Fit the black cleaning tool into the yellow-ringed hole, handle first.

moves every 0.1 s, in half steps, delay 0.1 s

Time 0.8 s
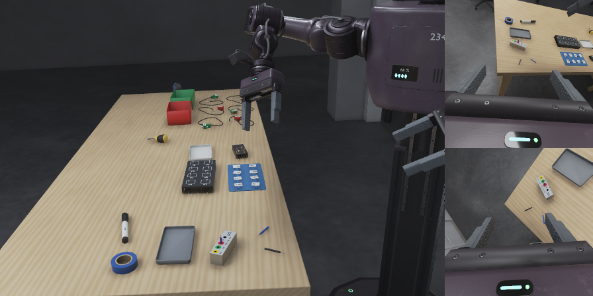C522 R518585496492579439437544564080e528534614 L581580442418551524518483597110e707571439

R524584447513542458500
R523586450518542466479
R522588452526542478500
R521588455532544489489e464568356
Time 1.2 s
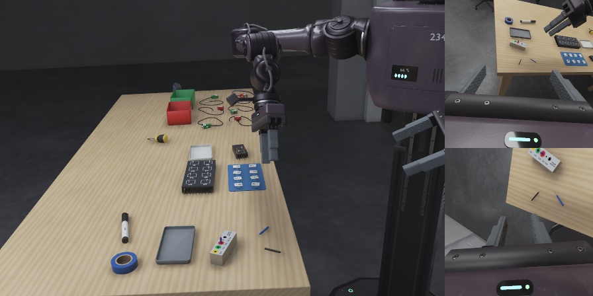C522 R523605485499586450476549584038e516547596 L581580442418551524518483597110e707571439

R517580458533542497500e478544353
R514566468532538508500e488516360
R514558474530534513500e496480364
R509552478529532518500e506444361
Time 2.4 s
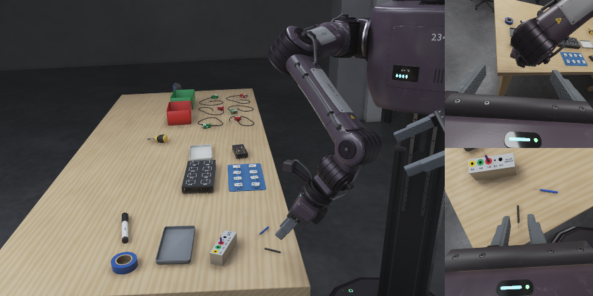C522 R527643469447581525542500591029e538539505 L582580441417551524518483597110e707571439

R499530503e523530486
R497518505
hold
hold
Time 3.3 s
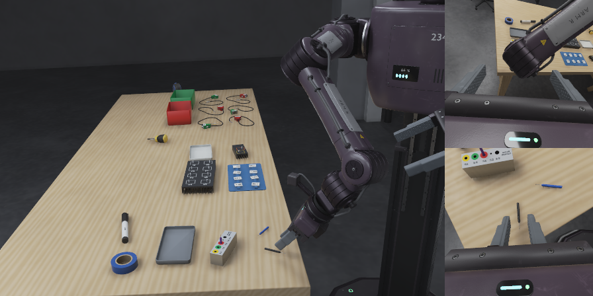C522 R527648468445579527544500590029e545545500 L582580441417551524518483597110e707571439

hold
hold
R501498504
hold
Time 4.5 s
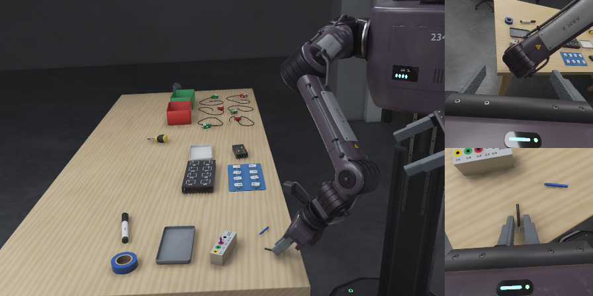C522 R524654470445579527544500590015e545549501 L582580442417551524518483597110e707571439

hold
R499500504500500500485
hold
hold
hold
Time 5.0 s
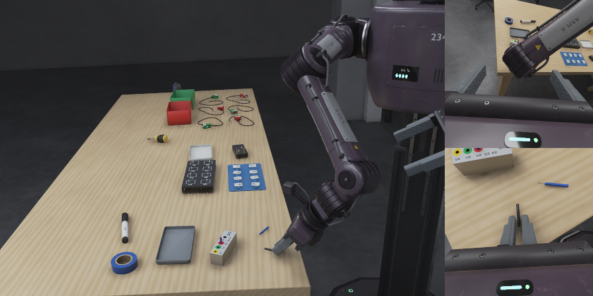C522 R524654470445579527544500590005e546549501 L582580442417551524518483597110e707571439

hold
hold
R501498502
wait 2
R499486503
R499472503
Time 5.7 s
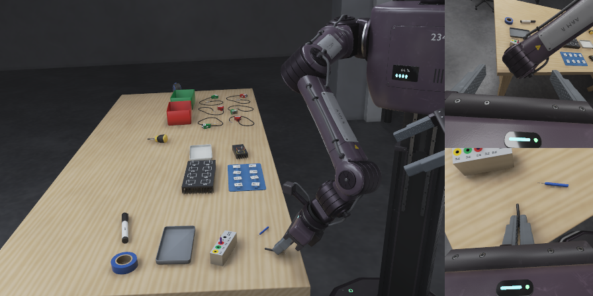C522 R525654470445579528544500590004e546549501 L582580442417551524518483597110e707571439

R494456502
R492448501
R494462500
hold
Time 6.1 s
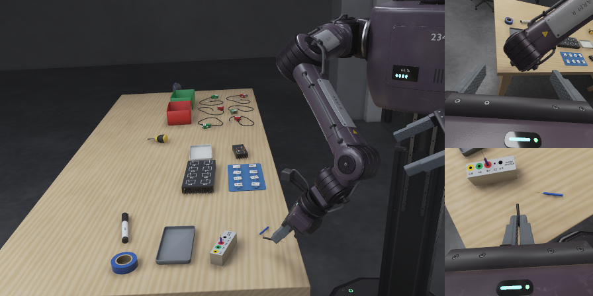C522 R523645469445579527544500590004e543543502 L582580442417551524518483597110e707571439

hold
hold
R486486503489502493500
R470472500476504485500
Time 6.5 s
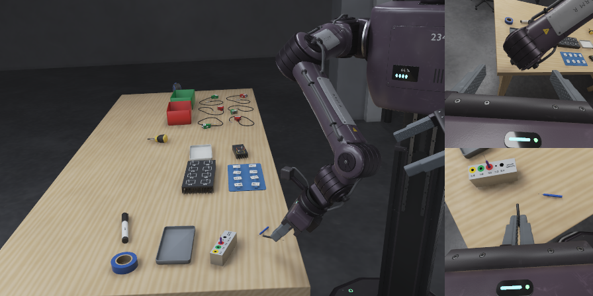C522 R523644469445579527544500590004e543542502 L582580441417551524518483597110e707571439

R459466497461508471500e408442588
R454468496450512460500e393450627
R449470494444514453500e399472650
R448474490445514451500e418506657
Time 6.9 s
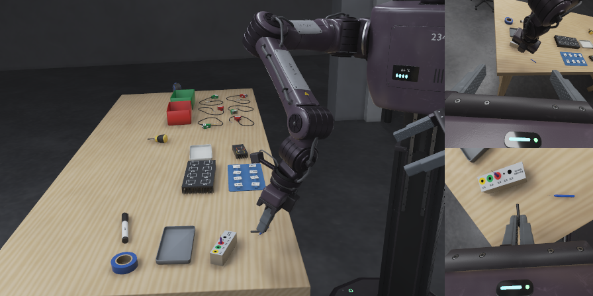C522 R514637468467594503553516584004e524531521 L582580442417551524518483597110e707571439

R447476488448514448500e439534651
R444480491452514445500
R442486490453514442500
R444490491457514441500
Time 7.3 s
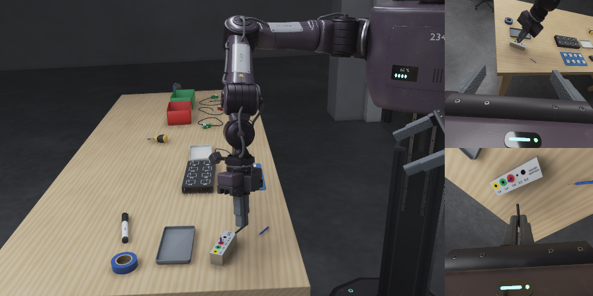C522 R502633465504595468569520569004e510536553 L582580442417551524518483597110e707571439

R449496492460512439500
R453502493464510438500
R458512495473508450500
R467520496480504465500
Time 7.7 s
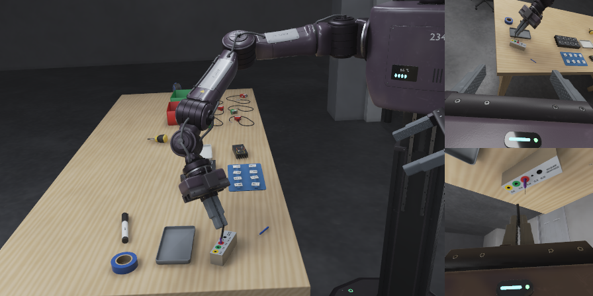C522 R491633463539572443581504559004e509546561 L581580442418551524518483597110e707571439

R480524498490502482500
R494524500
R501512502
R503504503500500500500
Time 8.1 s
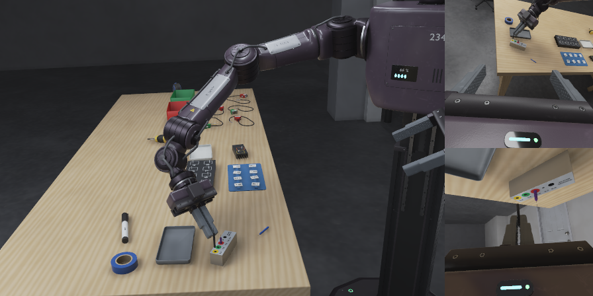C522 R487638463546563438581498558004e511555554 L581580442418551524518483597110e707571439

hold
hold
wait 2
R504496499
hold
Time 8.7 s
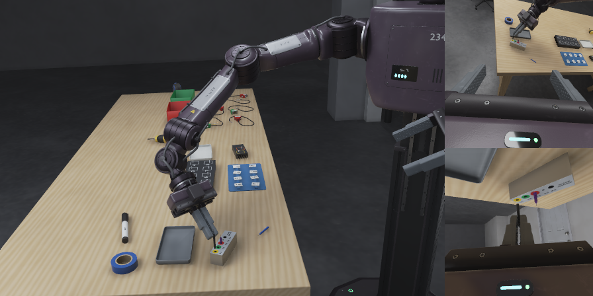C522 R487638463546563438581498558004e511556554 L581580442418551524518483597110e707571439

hold
hold
R504502501499500503500
R505508503497500505500
R503508503
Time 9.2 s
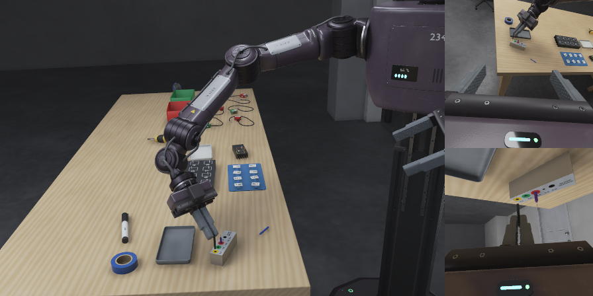C522 R487638462546563438581499558004e511556554 L581580442417551524518483597110e707571439

R503506503
R504504501
R504504501
R503502501
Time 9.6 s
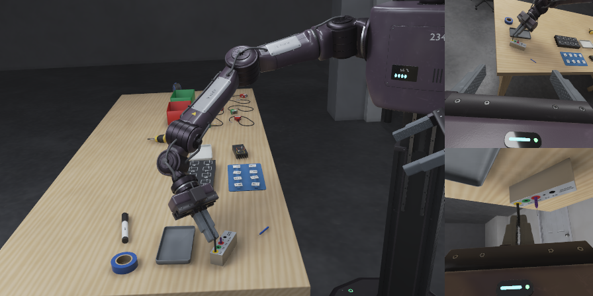C522 R487640462545563437581500558004e511557554 L581580442417551524518483597110e707571439

R503502503
R503500501
hold
hold
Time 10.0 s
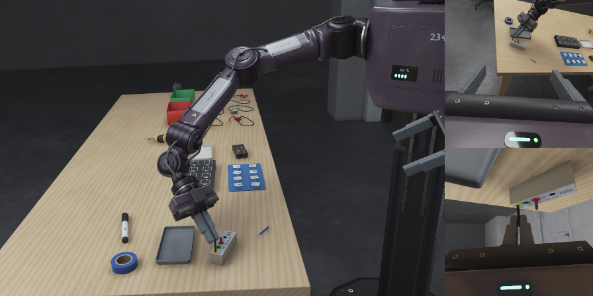C522 R487641462545563437581500558004e511557554 L581580442417551524518483597110e707571439

hold
R503504501
R503512501497500499500
R503516501 L503500501
R503516501
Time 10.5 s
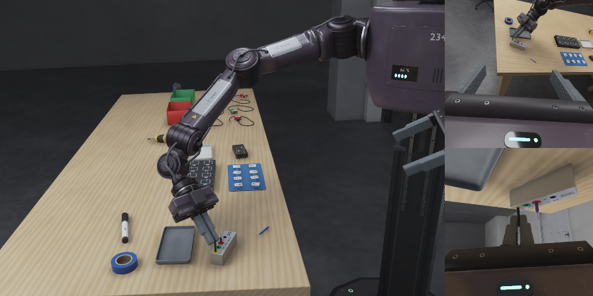C522 R487643462545563437581500558004e512558553 L581580442417551524518483597110e707571439

R503510501
R503506503
hold
R503500501
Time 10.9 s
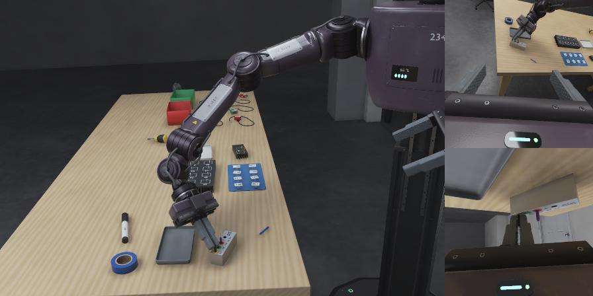C522 R487646462545562436581500558004e512560552 L581580442417551524518483597110e707571439

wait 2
R504496501500500500510
R504496501500500500509
hold
R503498501
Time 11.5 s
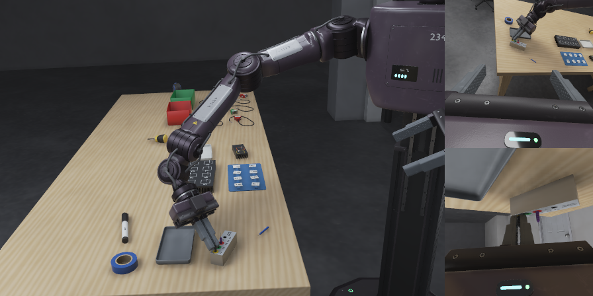C522 R487646462545562436581500558004e512561552 L581580442418551524518483597110e707571439

hold
hold
R501496504
R498488511
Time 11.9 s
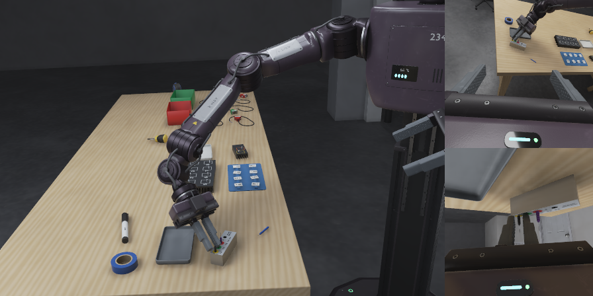C522 R487646462546562436581500558013e513561551 L581580442417551524518483597110e707571439

R490478520
R481466532
R474454543500500500517
R471440546
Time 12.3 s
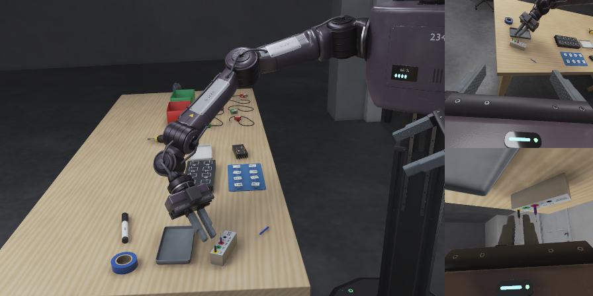C522 R484641467545562436581500558013e511558555 L581580442417551524518483597110e707571439

R471432546
R477436537
R487446525
R496468512
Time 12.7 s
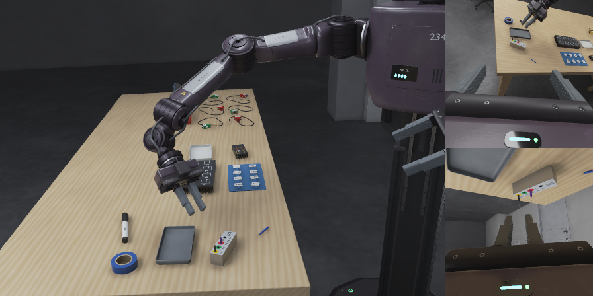C522 R477627476545562436581500558028e509550562 L581580442417551524518483597110e707571439

hold
hold
hold
hold
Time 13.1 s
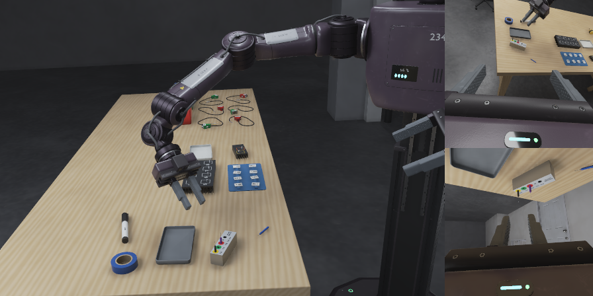C522 R477625477545562436581500558030e509547564 L581580442418551524518483597110e707571439

hold
hold
hold
hold
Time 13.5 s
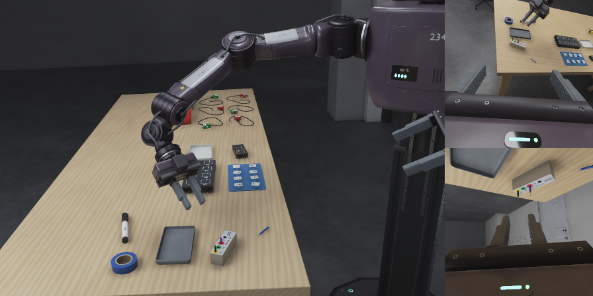C522 R477625477546562436581500558030e509547564 L581580442417551524518483597110e707571439

hold
hold
hold
hold
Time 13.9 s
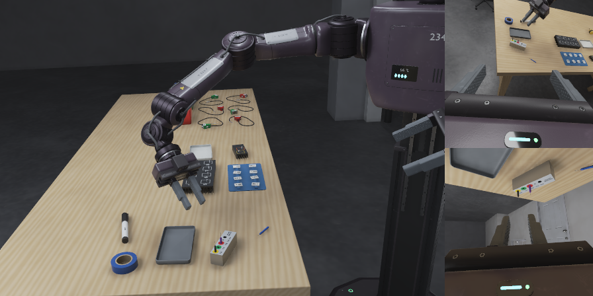C522 R477625477546562436581500558030e509547564 L581580442418551524518483597110e707571439

done
